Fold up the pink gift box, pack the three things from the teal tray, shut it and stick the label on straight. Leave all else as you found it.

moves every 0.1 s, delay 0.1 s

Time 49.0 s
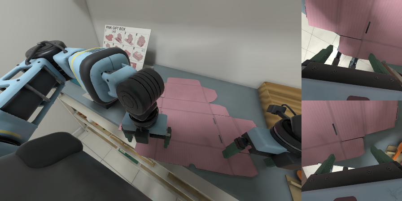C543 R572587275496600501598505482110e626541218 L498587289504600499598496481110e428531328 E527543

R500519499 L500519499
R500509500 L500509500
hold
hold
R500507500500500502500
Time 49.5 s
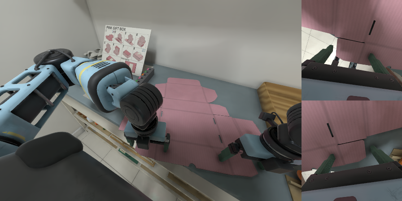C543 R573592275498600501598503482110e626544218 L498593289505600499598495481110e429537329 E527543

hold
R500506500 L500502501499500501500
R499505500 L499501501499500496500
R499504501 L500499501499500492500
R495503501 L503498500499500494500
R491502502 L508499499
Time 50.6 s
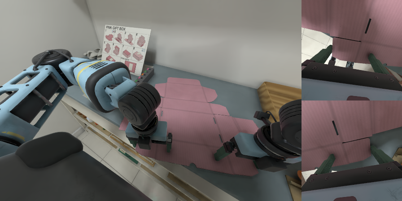C543 R569592275498600501598502481110e624544221 L501593289512599498597488481110e427537328 E527543

R494490501 L504490499
R493486501 L506487499
R492485502 L507485499
R490485502 L509485499
R491488502 L508488499
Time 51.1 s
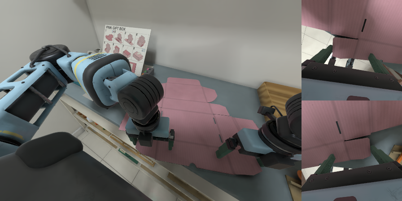C543 R568586276498600501598502481110e624542222 L502587288511599498598488481110e429534328 E527543

R498499501 L501500500500500499500
R506512499 L493513502500500501500
R509519498 L490519502500500504500
R507518499e504506491 L493517501501500505500
R499510500 L501510499501500503500
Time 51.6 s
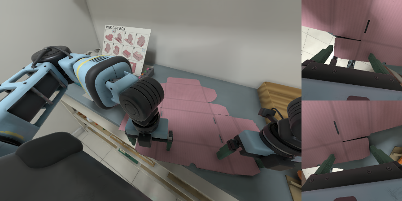C543 R570589275496600501598504482110e625543220 L500589289508600498598492482110e429535328 E527543

R492501501501500502500 L507502499
R492493502501500506500 L507493499499500496500
R495486501502500510500 L506486499498500490500
R493480501503500514500 L507480499498500486500
R491477501503500516500 L508477499497500484500
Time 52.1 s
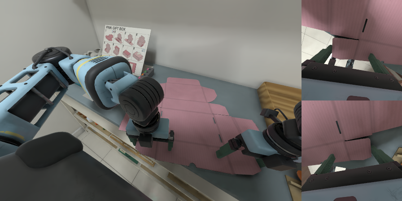C543 R568587276487599503597514481110e626544218 L502588288513599497597487482110e429535328 E527543

R489477502503500515500 L510477499497500484500e476498496
R488480503502500513490 L512479498498500487490e484496498
R488485503501500508500 L512484498499500492500
R487491502500500503477 L513491498499500497475
R485497502 L515497498
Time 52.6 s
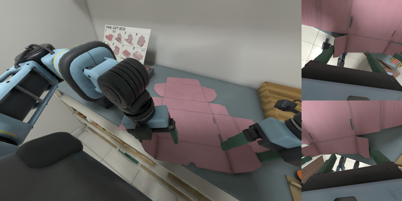C543 R564577277467594507593533482100e627544214 L507578287533594494593466483100e421533327 E527543

R484500503500500501484 L516500497500500500484
R486501503 L514501497
R488502502500500500484 L512502498500500500484
R488506502e498499506 L511506498
R488510502501500500489 L512510498500500499489
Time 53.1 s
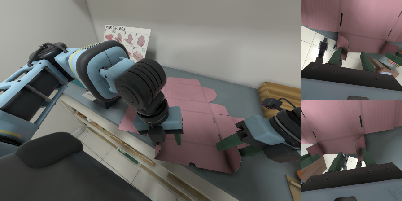C543 R555577278467594506592534482055e625543219 L515578286533594494593467483055e429533328 E527543

R489514502 L511514498
R490516502 L510516498
R492516501 L507517499
R495515501 L505515499
R497512500 L503511499
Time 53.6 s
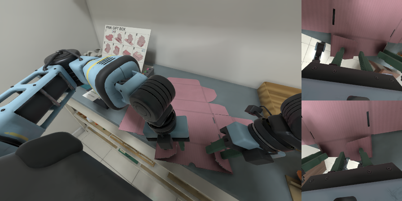C543 R550585279467594507592534482045e623546223 L520586285533594494592466483045e435537329 E527543

R499508500 L501507500
R501506500 L500506500
L499504500
R502495500 L498495500
R504486500 L495487501e497488498
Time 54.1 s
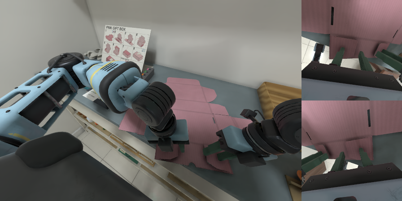C543 R550588279467594507592534482045e623548223 L520589285534594494592466483044e436540329 E527543

R510480499499500497500 L490481502500500503500
R516480497499500494500 L484481503501500506500
R521486496498500490500 L479486504502501510500
R524492496497500487500e499482501 L477492504502501513500
R516496498498500491500 L485496503502500510500
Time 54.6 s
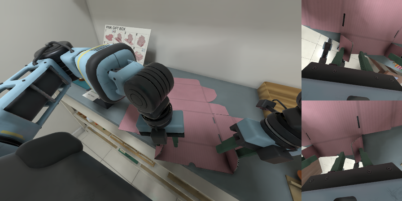C543 R558579278478597505596523482045e624542222 L512580286523597496596477482045e433532328 E527543

R506499499 L494499501
hold
hold
hold
hold
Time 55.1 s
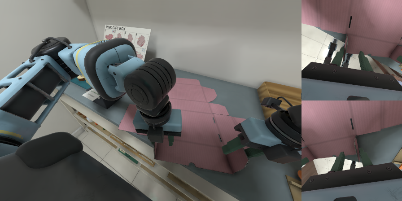C543 R561578277483598504597518481045e624539222 L509579287517599497597483482045e434529328 E527543

R499500500
R499501500
hold
hold
hold
R508502501498499490480 L493503503501500509480
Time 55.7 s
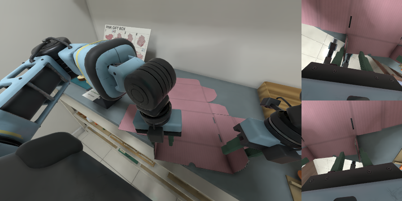C543 R560579277483598504597518481045e624539222 L509579287517599497597483482045e434529328 E527543

R515504501497499482460 L487505505503500517460
R511503501498500487461 L491503504502500513462
L497500502501499505500
R500500500500500499500
R499500499 L499500501500501500500
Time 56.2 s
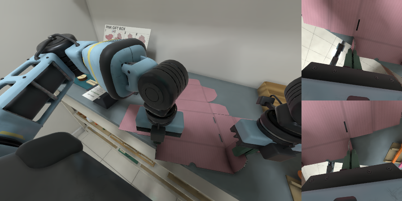C543 R565580277500600501598500482003e621536226 L506580288500600499598500482002e439527327 E527543

R495500498500503500500 L497501505500504500500
R490500497500507500500 L494500510500507500500
R487500496500508500500 L492500513500508500500
R486500496500508501500 L492500513500508499500
R486500496500508501500 L492500513500509499500
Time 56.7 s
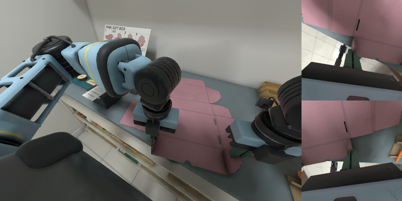C543 R560580276501600500596499472002e620536228 L503580293499600500596500472002e435529328 E527543

R488500496500508501528 L493500512500508500528
R492500498 L496500507500505500500
R498500499500501500500
hold
R500500500
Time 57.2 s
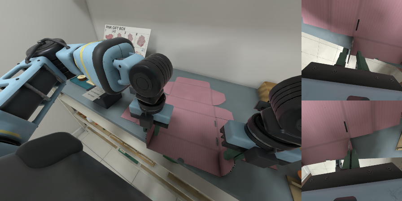C543 R556580275500600500593500463002e619535231 L501580297500600499593500463030e430530328 E527543

hold
hold
hold
R503498502 L500498504
R514487516 L501488521e493493498
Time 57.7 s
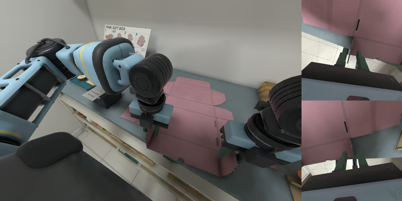C543 R556580275500600500593500464030e618535231 L501580297500600500593500463030e430530328 E527543

R526478529500500500525 L500478538500500500525e488491497
R538485528 L491484546500500499500e476499497
R547497521501500501540 L480497547500500498540e468505495
R553508515501500502540 L472508546500500498540
R555514511501500502540e512511479 L468514544499500498540
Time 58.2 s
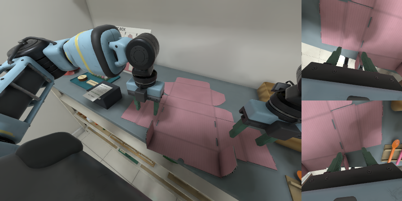C543 R575574287498600501593502464067e621534227 L495575318502600499593498463069e420529326 E527543

R548518509501500501536e510507480 L470518538499500499534
R536524506e507511486 L476523529500499499500
R521529503e504515493 L487528517
R508532500e502515497 L496531506
R501525500e501511498 L500525501
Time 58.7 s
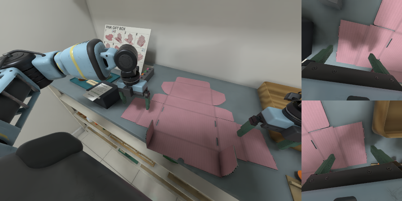C543 R594586290496600502593504464110e625540219 L483587334504600498593496464110e405537323 E527543

R500517500e501507497 L500518499
R499509500e500503500 L500509499
hold
hold
hold
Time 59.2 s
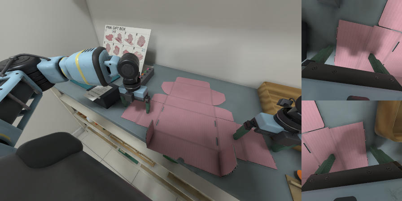C543 R595591290498600502593503464110e625543219 L483592335503600500593497464110e405539323 E527543

R496505501 L503505498
R493504503 L506504497
R490503504 L509502496
R490502504 L510501495
R493501503 L508500496
R496500502 L505499498
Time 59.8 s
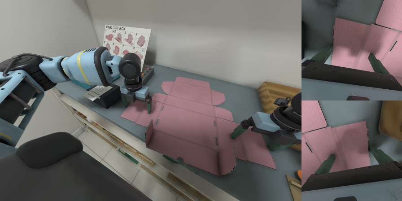C543 R592591291497600501593503464110e625543220 L485592333503600499593497464110e407539324 E527543

R497497501 L504496498
R497493501 L504493498
R495489502 L505489498
R494486502 L506486498
R492484503501500502500 L507484497
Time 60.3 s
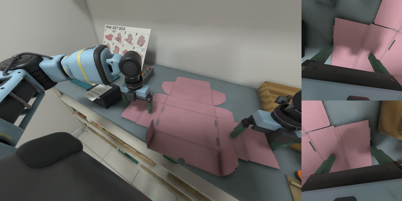C543 R592589291498600501593503463110e624542221 L486590333503600499593497464110e408539324 E527543

R490483504 L509483496
R488484504 L511484496
R487485505 L513485495
R485486506 L514486494
R486489506 L513488494499501498500
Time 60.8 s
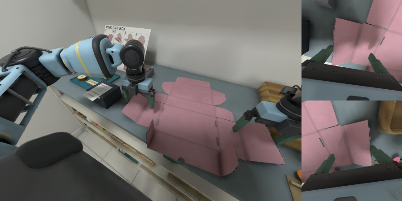C543 R589580292498600501593502463110e623538224 L489581332502600499593498464110e411535325 E527543

R499500501e501499498 L501499499
R513510495e507504487 L488511505e484505494
R517517493e508508484 L483518506e479507494
R514521494e506509487 L485521505e485508496
R509525496 L491524503
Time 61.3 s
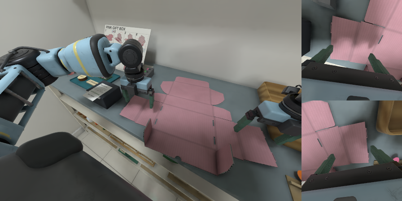C543 R591582292496600502593504463110e624539221 L486583333504600498593496464110e408536324 E527543

R503524498 L497523501
R497516501 L504515499
R492504503 L508505497
R492493503 L508494497
R494484503 L507485498
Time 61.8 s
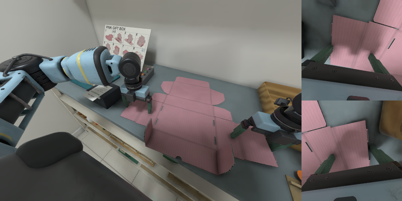C543 R592591291496600502593504463110e625543220 L486591333503600498593496463110e407540324 E527543

R492475503 L508475497
R489469504500500500490 L511469495500500500490
R486465506 L514466495e515483504
R483465508500500500476e495490508 L518466494500500500484e518481503
R477466509e489480518 L523466492e524482504
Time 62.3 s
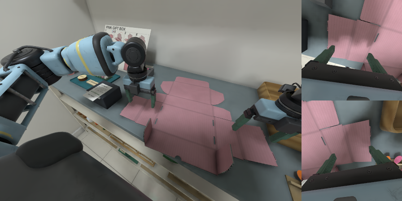C543 R586578293496600502593504464100e622538225 L491578331504600498593496464100e413534325 E527543

R472468511499500500484 L527468489500500500484e528481503
R469470513 L530471488
R470479511 L529479489
R482488507 L519488493
R494497502
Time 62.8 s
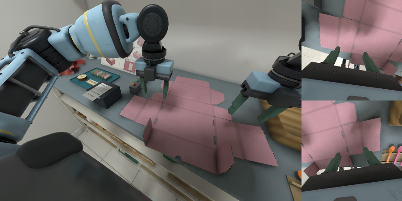C543 R572561299496600502593504463070e614528236 L506561325504600498593496464070e428524326 E527543

L500500500
R500500500
hold
hold
R501500500 L500500500
hold
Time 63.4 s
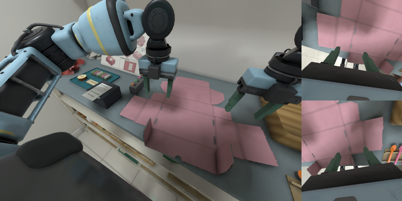C543 R570560300496600502593504463070e613527237 L507561325504600498593496464070e430523326 E527543

R501500500
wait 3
R519514493500500500520 L482513507500500500520
R537527486500500500540e523515472 L463527514500500500540
R544533483 L456533517
R542532483 L458532516
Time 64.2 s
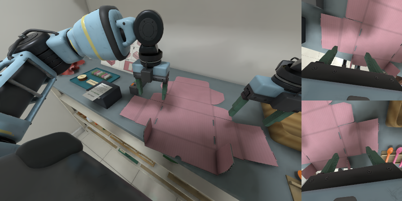C543 R576564297496600502593504463084e618531231 L502565327504600498593496464084e421527326 E527543

R534534486 L467534513
R523535491 L477535509
R513536495 L487536505
R507534497e503512493 L493534502e492511498
R503526499 L497526501
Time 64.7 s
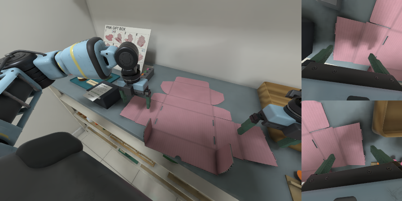C543 R594585291496600502593505463110e625541219 L484586334504600498593496463110e405538323 E527543

R501517500 L499516500
R499508500 L500508500
hold
R500506500
hold
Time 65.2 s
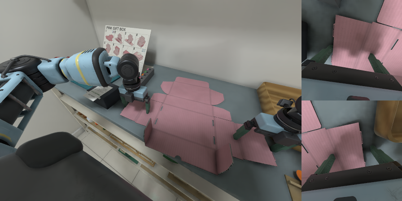C543 R595592291497600502593503463110e625544219 L483593335503600500593497463110e405540323 E527543

R499505500
R495505502 L502504500
R491504504 L503503501
R486503506 L505502502499501498500
R486502506500501502500 L507501503
